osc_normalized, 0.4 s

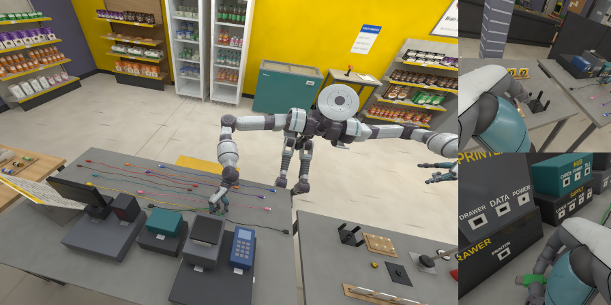R 816 -578 35, 53 36 -77, 54 -84 -2, 3, tips 24 42 133, 27 73 136, 9 56 78. L 438 527 344, -20 -74 -64, -97 25 2, 85, tips 21 14 152, 22 -129 153, 8 -54 93. Base. Camera 1333 -503 1013, -74 -9 -67, -20 98 9

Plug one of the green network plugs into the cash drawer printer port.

[0.017, -0.003, 0.013, -0.028, 0.030, -0.442, 1.00, 0.000, 0.000, 0.000, 0.000, 0.000, 0.000, 0.000, 0.000, 0.000, 0.000, 0.000, 0.000, 0.000, 0.000, 0.000, -0.43, 0.000, 0.000, 0.000, 0.000, 0.000, 0.000, 0.000, 0.000, 0.000, 0.000, 0.000, 0.000]
